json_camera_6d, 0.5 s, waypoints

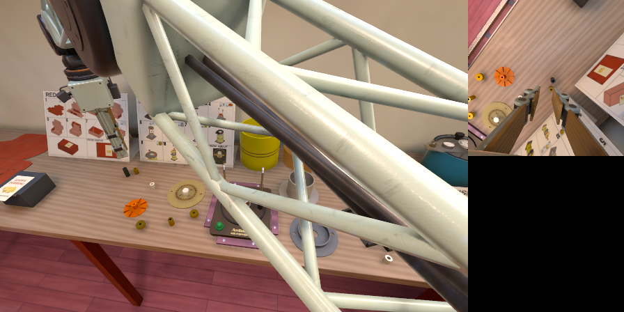R -384 -26 712, 5 79 61, -41 -54 73, 31. Base. Camera 545, -3 -78 -62
{"arm": {"position": [-0.384, -0.026, 0.712], "rotation": [-0.910, 0.287, -0.301, -0.413, -0.543, 0.731], "gripper": 0.031}, "base": [0.000, 0.000, 0.000]}

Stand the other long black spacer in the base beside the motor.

{"arm": {"position": [-0.407, 0.012, 0.755], "rotation": [-0.931, 0.248, -0.268, -0.364, -0.571, 0.736], "gripper": 0.031}, "base": [0.000, 0.000, 0.000]}
